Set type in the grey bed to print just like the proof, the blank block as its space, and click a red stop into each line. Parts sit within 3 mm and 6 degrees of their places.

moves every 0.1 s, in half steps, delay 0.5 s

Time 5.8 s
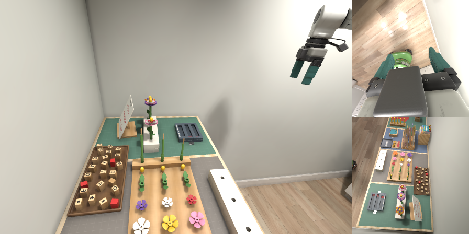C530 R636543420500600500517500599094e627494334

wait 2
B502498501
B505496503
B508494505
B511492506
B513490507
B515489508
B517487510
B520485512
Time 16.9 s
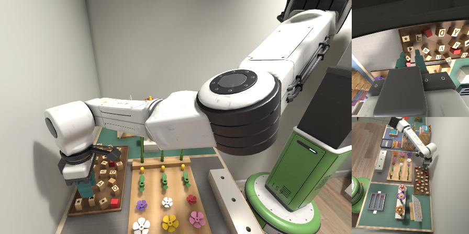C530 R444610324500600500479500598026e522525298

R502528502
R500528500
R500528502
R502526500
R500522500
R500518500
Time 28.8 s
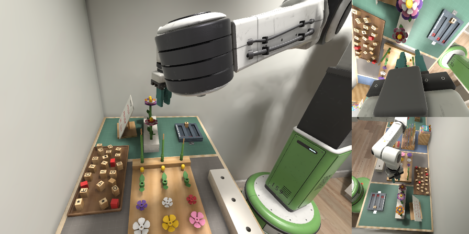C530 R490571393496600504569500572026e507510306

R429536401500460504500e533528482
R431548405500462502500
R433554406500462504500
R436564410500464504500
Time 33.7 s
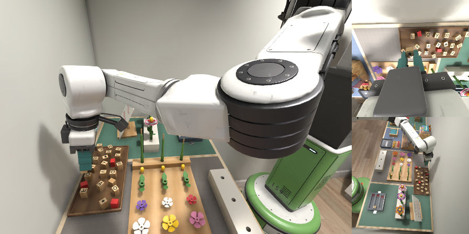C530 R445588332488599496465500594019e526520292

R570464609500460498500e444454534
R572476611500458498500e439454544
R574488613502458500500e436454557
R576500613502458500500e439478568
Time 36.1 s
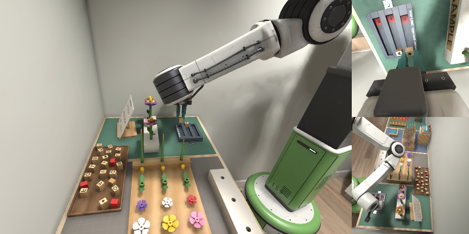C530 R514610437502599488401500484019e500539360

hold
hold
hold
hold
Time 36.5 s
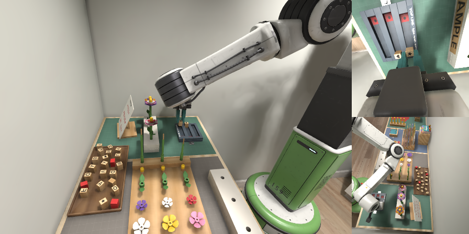C530 R514615437502599488401500483019e501541360

R500502500
R502504500
R502506500500502500500
R500508500
R500512500
R500512500
R500510500
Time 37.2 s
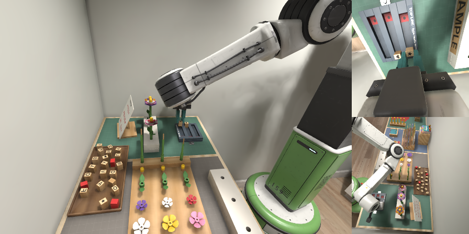C530 R514616437502599488401500483019e502541360

R498508504
R498508506500500500510
R500504504500500500506
hold
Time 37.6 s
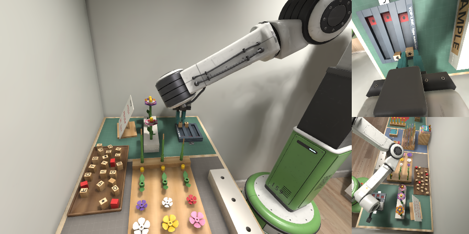C530 R514618437502599488401500484019e502542361

hold
hold
hold
hold
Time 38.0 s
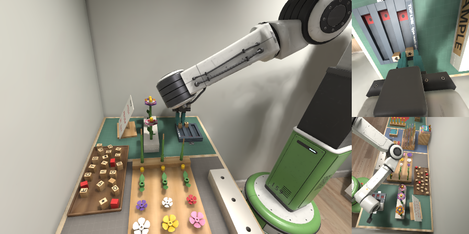C530 R514620438502599488401500484019e503542362

hold
R500492500
R500482500
R500472500
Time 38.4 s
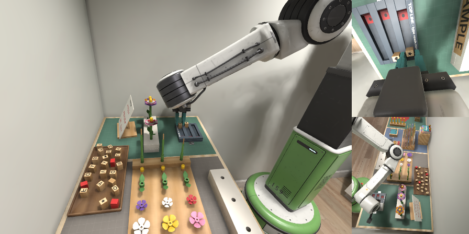C530 R514620438502599488401500484025e503542362

R500464500
R498452494500502500500e491486491
R495438488500504500500
R488420477498510500500
R481406463498518500500
R474402440498528500500
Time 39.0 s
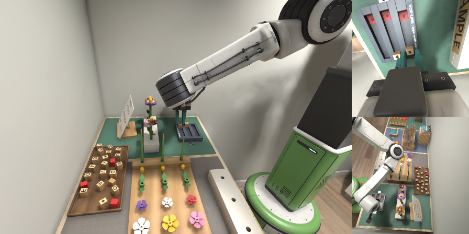C530 R514617438502599488401500484025e502541362

R465406422498536500500
R458414411496542500500e486428413
R451420403496546500500e498430406
R445432398494550500500
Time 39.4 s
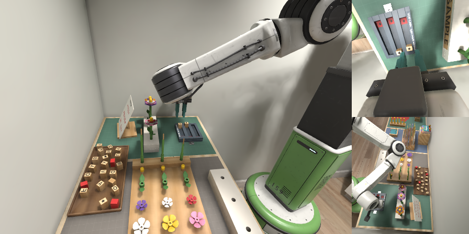C530 R513604435501599488401500488025e499536358

R437442396494552500500
R429454397496554500500
R423466397496556500500
R415484402496560502500
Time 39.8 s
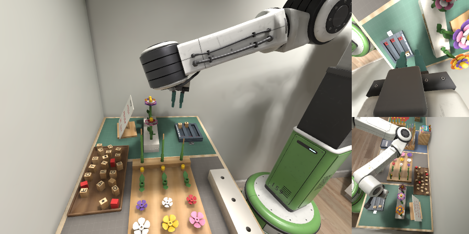C530 R505584420497599487401499513025e494521343

R407498406496560502500
R402514413496560504500e544478437
R398530421496558504500e537492451
R397544431498556504500e526506470
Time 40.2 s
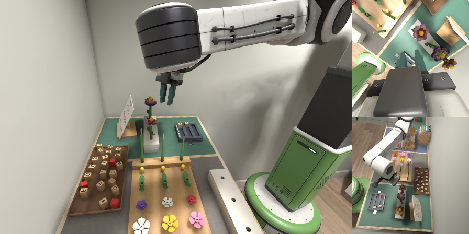C530 R494572401492599486410499544025e497505321

R397556437498554504500
R400568445498552504500
R404578452498548504500
R411586460500544504500
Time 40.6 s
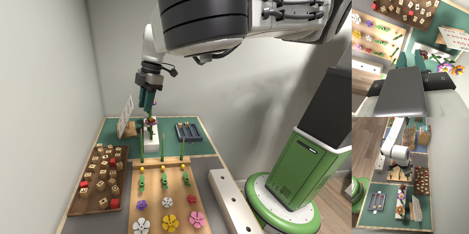C530 R473571378484598489441500581025e507496304

R421596465500538504500
R442598476500528504500
R463594487500520502500
R479578493500512502500
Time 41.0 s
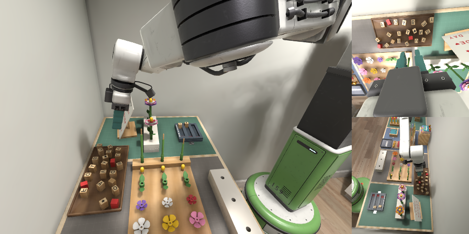C530 R451582364479598495476500597025e511498300

R488560499500506502500
R496538502
R498520502500502500500
hold
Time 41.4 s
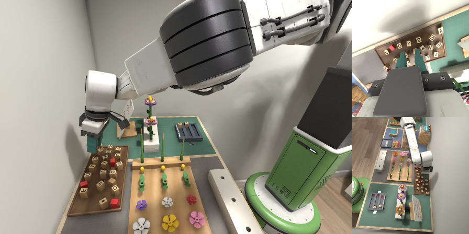C530 R435601356476597501503500600025e508507305

R500502502
hold
hold
hold
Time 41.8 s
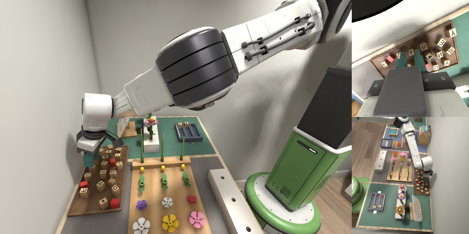C530 R432614354476597502509500600025e507515309

R500508500
R502518500
R502524502
R500524502e503524508
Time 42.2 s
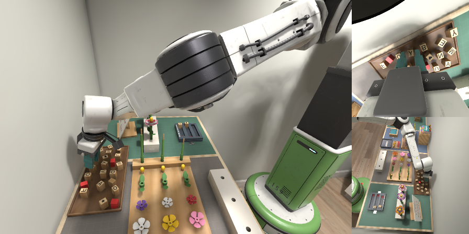C530 R431616355476597503510500599025e507516310

R500518500
R500510500500500500486
hold
hold
hold
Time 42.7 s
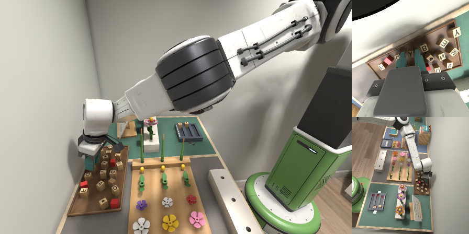C530 R432619355476597503510500600025e507518311

hold
hold
hold
R500500500500500500495
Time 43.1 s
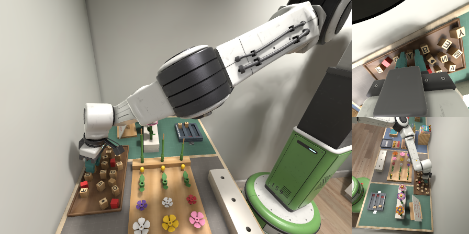C530 R431622355476597503510500600025e507521312

R500500500500500500504
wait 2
R502488500
R502474500
R500458498
R500446500
R502436504500498500500
R507426508
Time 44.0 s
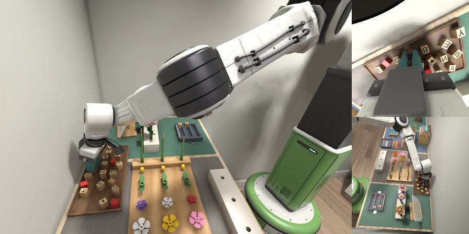C530 R431622355476597503510500600015e507521312

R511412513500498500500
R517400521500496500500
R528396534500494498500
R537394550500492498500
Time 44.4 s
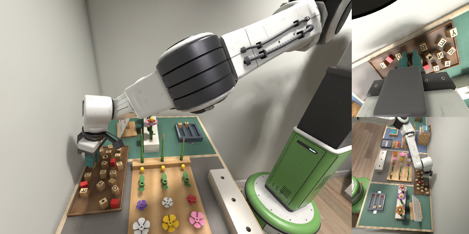C530 R432614355476597503510500599015e507516309

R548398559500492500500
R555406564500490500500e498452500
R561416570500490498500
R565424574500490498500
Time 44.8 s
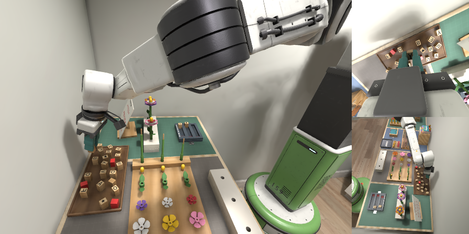C530 R434596357475597502508500600016e508504304

R572434579500490500500
R578446583500490500500
R584462584500490498500
R590478584500490498500
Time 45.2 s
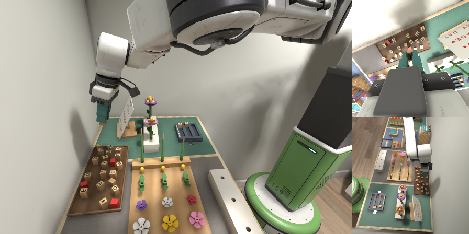C530 R443574369475597500502500600015e507491303

R594498582500492498500
R596516580500492500500
R595536574500494500500
R593550568500496500500e465554575
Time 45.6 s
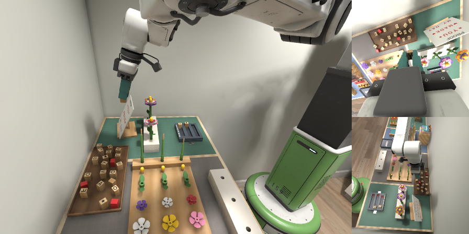C530 R456561383475597499495500600015e504483308

R588564562502496500500
R584574558502496500500
R580584551
R573590545500498500500
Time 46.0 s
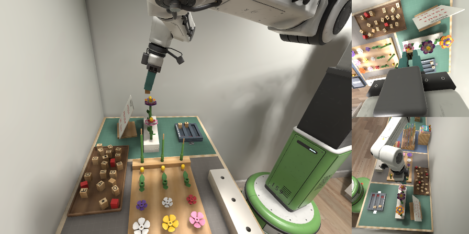C530 R475558401476597497488500599015e496483321

R565598540
R557602536
R542596525
R529584516
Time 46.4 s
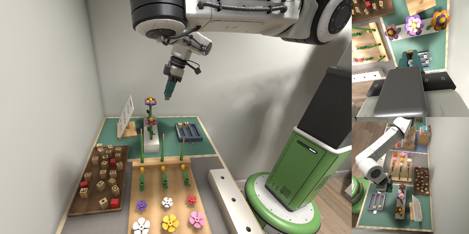C530 R497572416476597496484500599015e490496338

R517568509
R508554505e515538507
R504542502
R502534502
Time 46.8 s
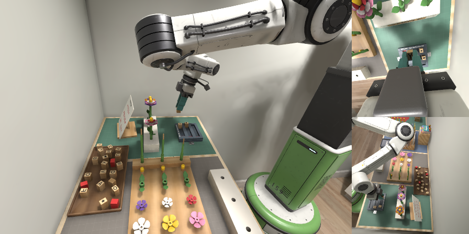C530 R511592425476597496483500599015e490513353

R502530500
R500524500
R500516500
R500508500
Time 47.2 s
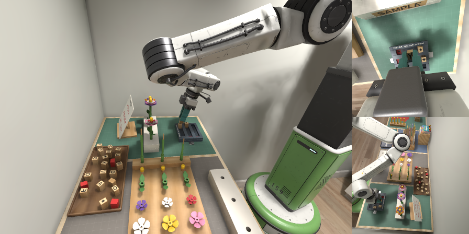C530 R515606428476597496483500599015e493524358

hold
R500500500
hold
R500500500
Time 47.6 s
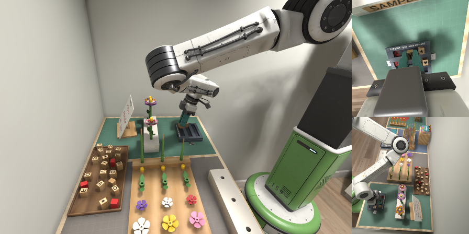C530 R515614428476597496483500599015e494527358

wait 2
R500502500
R500504500
R502508500
R502510500
R500510500
R500510500
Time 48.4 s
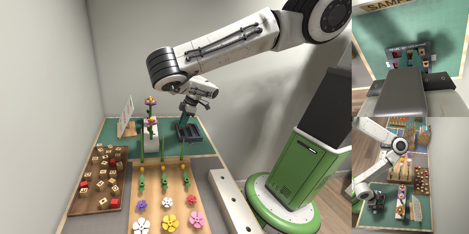C530 R515616428476597496483500599015e495528359

R500510500
R500510500
R500508500500500500510
R500502500500500498504
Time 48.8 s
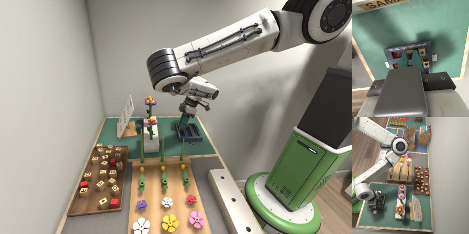C530 R516617428476597496483500599015e495529359

hold
R500500500500500500500
hold
hold
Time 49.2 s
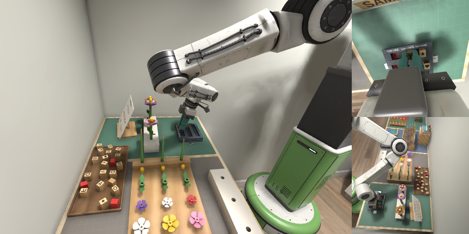C530 R515620428476597496483500599015e496530359

hold
hold
R500492500
R500482500
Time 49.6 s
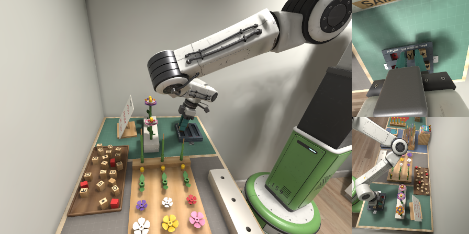C530 R515620428476597496484500599022e496530359

R500472500
R500466500500500500505
R498452498
R495438492500498500500
R487420487500494498500e486460473
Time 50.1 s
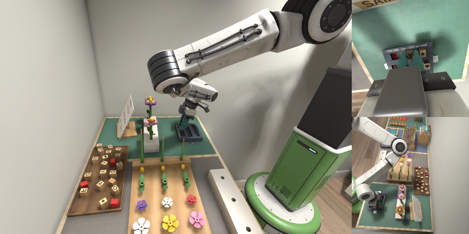C530 R515619428476597496484500599019e496530359

R483406479500490496500
R469396464502486494500
R461396451502482494500
R452400441501478492500
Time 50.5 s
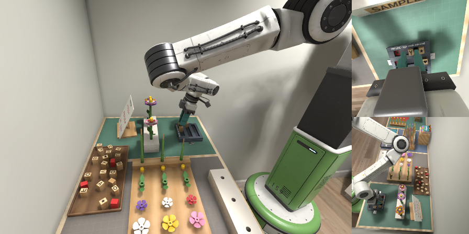C530 R515610427476597496483500599024e494526358

R447406435501476490500
R441416428503474490500e523438398
R438424422503474492500e533446397
R434436414503474492500e543450397
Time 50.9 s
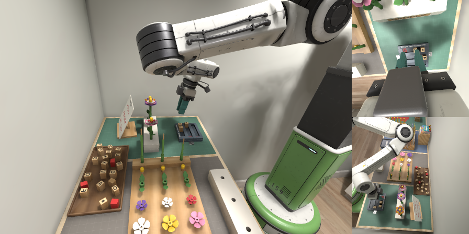C530 R510590421480598495475499597024e491515349

R432448408503474492500
R431464403503476492500
R433480398504478494500
R435500394504480494500
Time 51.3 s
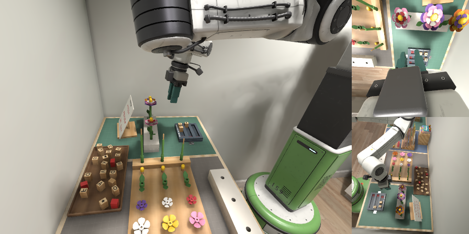C530 R499571407487599495458500591024e493500329

R438518392504482494500
R445536394504484496500
R449550397502486498500e549536455
R453564403502490498500e542544465
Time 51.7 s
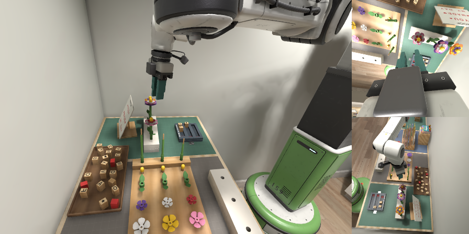C530 R484561387494600496443500582024e503490308

R458576409502494498500e532540476
R462586414500494500500e525542484
R466590420e521548491
R471600430500498500500
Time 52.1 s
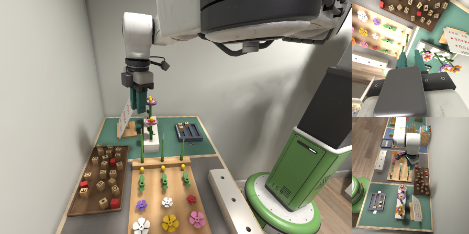C530 R472566364499600499432500574024e515491294

R476604440
R483602457
R488594473
R493578486
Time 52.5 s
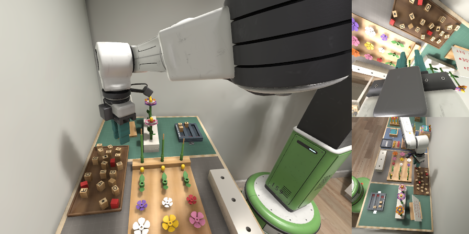C530 R463583345500600500429500570024e523500289

R498558494
R498534498
R500518500
R500506500
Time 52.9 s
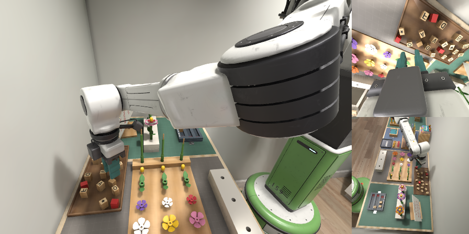C530 R458605333501600500428501570024e525512290

R500502500
hold
hold
hold
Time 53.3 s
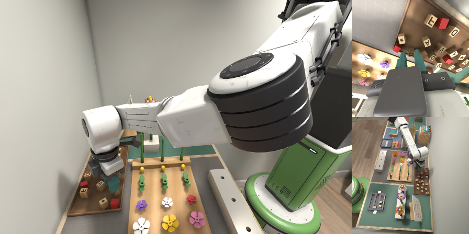C530 R457616332500600500428500570024e524519293

R500506500500498500500
R500516500
R500524500
R500524502
R500516500
R500508500500500502490
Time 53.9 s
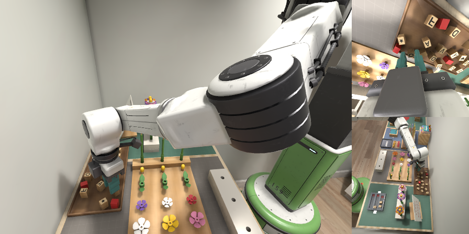C530 R457616332500600500428500570024e524519293

R500504500
hold
hold
hold
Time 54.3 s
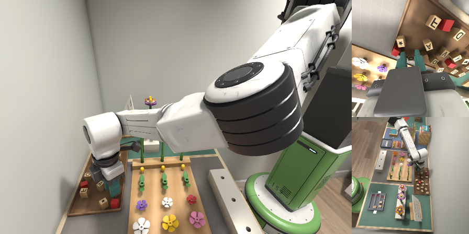C530 R457621332500600500428500569024e524522294

hold
R502498500500500500494
hold
R500500500
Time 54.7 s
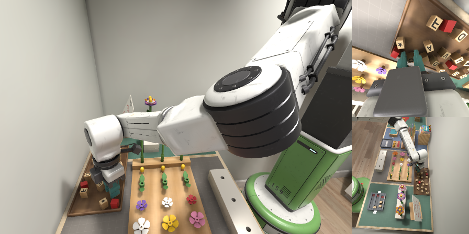C530 R457622332500600500428500569020e524523295

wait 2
R500488500
R500474500
R500458500
R500446500500500498500e503474486
R502436504
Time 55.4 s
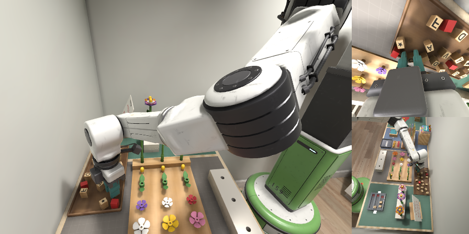C530 R457622332500600500428500569019e524523295

R503426510
R503412518500496500500
R506402528500492500500
R509396543500490500500
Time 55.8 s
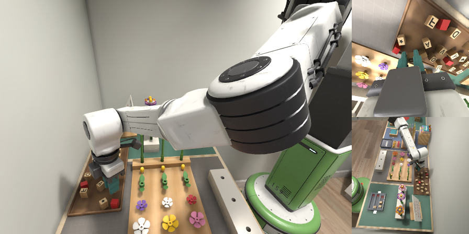C530 R457616332500600500428500569019e524520293

R512396561500486500500
R517400573502482498500
R520406581502480498500
R524414589500480500500e469466522
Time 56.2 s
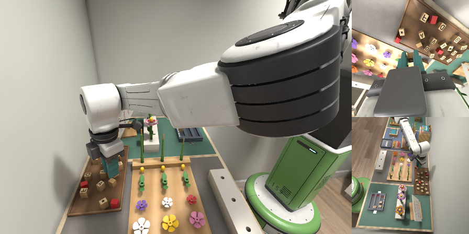C530 R458602334500600500427500568019e525511290

R529424596500478500500
R535434600500474500500
R541444603500472498500
R549460605500472498500
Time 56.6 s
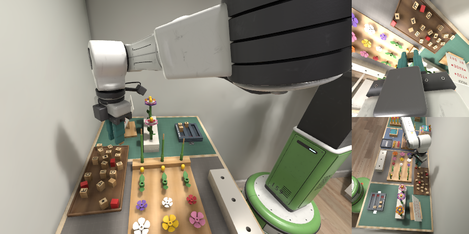C530 R461577348500600500419500559019e522500289

R557478606502470500500
R567498602502468500500
R573516597500468500500
R578536589500470500500
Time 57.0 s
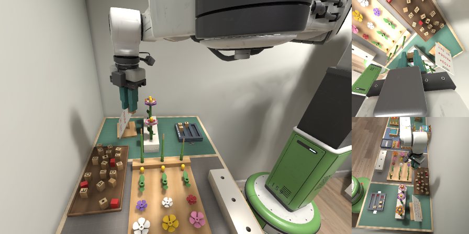C530 R467562368500600500410500544019e515493295

R580552581502472500500e466554564
R579564573502474500500e474568558
R577574565500476500500
R574582557500478500500
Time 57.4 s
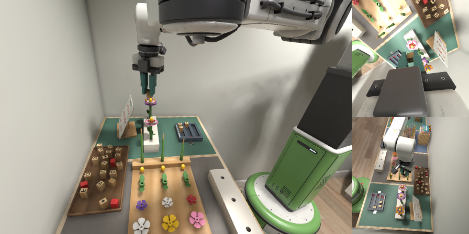C530 R478558388500600500403500526019e505491306

R570590551502480500500
R561598544502482500500
R555602538500484500500
R542594527500488500500
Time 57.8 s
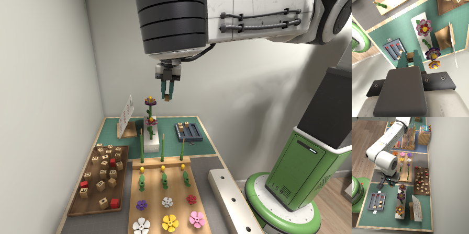C530 R497570407500600500400500504019e497501320

R527584516500492500500
R513568509
R509554507
R504540504
